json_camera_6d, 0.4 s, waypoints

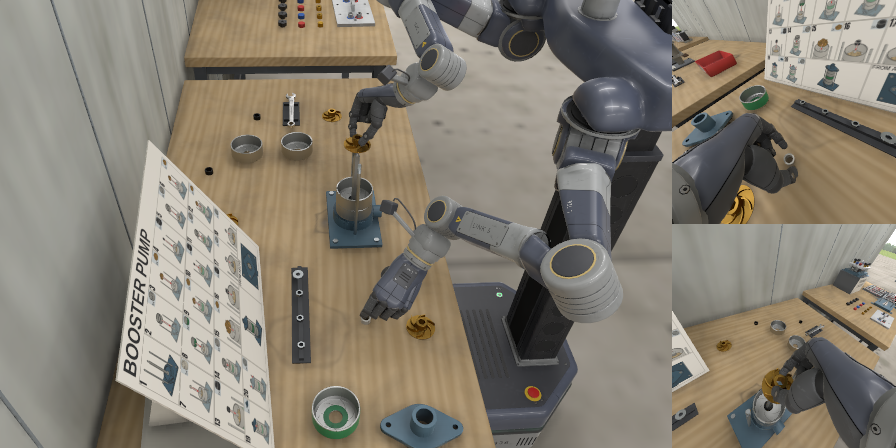R 48 -186 1210, -35 80 48, -57 -59 58, 9, tips 16 30 124, 15 63 125, 7 45 63, -10 43 56, -22 42 51. L 67 160 1143, -37 53 76, 44 -62 65, 18, tips 15 -23 124, 15 -70 125, 7 -43 74, -10 -41 65, -21 -39 60. Base. Camera 959, 2 -71 -70
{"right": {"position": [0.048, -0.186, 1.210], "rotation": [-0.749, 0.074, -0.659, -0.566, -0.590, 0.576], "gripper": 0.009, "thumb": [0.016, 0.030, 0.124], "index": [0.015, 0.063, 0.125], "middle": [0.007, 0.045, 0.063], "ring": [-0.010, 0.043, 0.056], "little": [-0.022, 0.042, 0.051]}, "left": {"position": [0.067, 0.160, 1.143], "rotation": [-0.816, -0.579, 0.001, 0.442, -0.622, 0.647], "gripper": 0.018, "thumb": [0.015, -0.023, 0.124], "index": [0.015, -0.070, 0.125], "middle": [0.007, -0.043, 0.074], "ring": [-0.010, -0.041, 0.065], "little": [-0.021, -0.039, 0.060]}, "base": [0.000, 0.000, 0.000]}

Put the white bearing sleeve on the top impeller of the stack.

{"right": {"position": [0.048, -0.172, 1.223], "rotation": [-0.745, 0.080, -0.662, -0.572, -0.587, 0.573], "gripper": 0.000, "thumb": [0.017, 0.042, 0.121], "index": [0.017, 0.051, 0.122], "middle": [0.007, 0.045, 0.063], "ring": [-0.010, 0.043, 0.056], "little": [-0.021, 0.041, 0.052]}, "left": {"position": [0.062, 0.188, 1.158], "rotation": [-0.817, -0.577, 0.001, 0.441, -0.622, 0.647], "gripper": 0.012, "thumb": [0.015, -0.029, 0.124], "index": [0.015, -0.066, 0.125], "middle": [0.007, -0.044, 0.074], "ring": [-0.010, -0.041, 0.065], "little": [-0.021, -0.039, 0.060]}, "base": [0.000, 0.000, 0.000]}
